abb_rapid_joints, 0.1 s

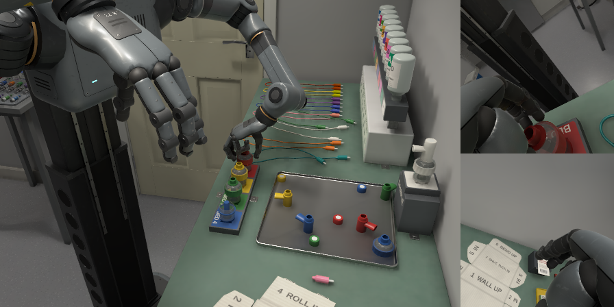R joints 60 98 -34 132 85 -77 56, 516 -253 506, 0 0 -100, 100 0 0, 96, tips 17 -13 122, 29 106 123, 6 107 125, -18 107 121. L joints -4 77 -36 106 -84 79 50, 241 298 76, 0 0 -100, 81 59 0, 50, tips 17 -13 124, 27 -79 125, 6 -79 125, -13 -42 58. Torso joints 828. Base. Camera 851 -529 729, -53 66 -53, 79 61 -4
T_ROB_R: MoveAbsJ [60.3,97.9,-34.1,131.6,85.4,-77.3,55.7], vmax, fine, tool0;
T_ROB_R: g_MoveTo 96.0;
T_ROB_R: Set_thumb [16.8,-12.7,121.9];
T_ROB_R: Set_index [29.1,105.9,123.5];
T_ROB_R: Set_middle [5.6,107.0,124.6];
T_ROB_R: Set_ring [-18.0,106.8,121.1];
T_ROB_L: MoveAbsJ [-4.2,77.0,-35.8,105.8,-84.2,78.7,49.6], vmax, fine, tool0;
T_ROB_L: g_MoveTo 49.9;
T_ROB_L: Set_thumb [16.7,-13.0,123.6];
T_ROB_L: Set_index [26.5,-79.5,124.9];
T_ROB_L: Set_middle [5.6,-79.3,124.7];
T_ROB_L: Set_ring [-13.4,-41.7,57.7];
Set_torso [827.6];
Set_base [0.0,0.0,0.0];

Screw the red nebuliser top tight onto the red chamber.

T_ROB_R: MoveAbsJ [60.3,97.9,-34.1,131.6,85.3,-77.2,55.7], vmax, fine, tool0;
T_ROB_L: MoveAbsJ [-17.2,81.1,-28.1,107.3,-73.1,63.3,60.2], vmax, fine, tool0;
T_ROB_L: g_MoveTo 52.7;
T_ROB_L: Set_thumb [16.8,-12.4,123.5];
T_ROB_L: Set_index [26.2,-81.5,124.9];
T_ROB_L: Set_middle [5.6,-80.7,124.6];
T_ROB_L: Set_ring [-13.4,-40.8,63.4];
Set_base [0.0,0.1,0.0];
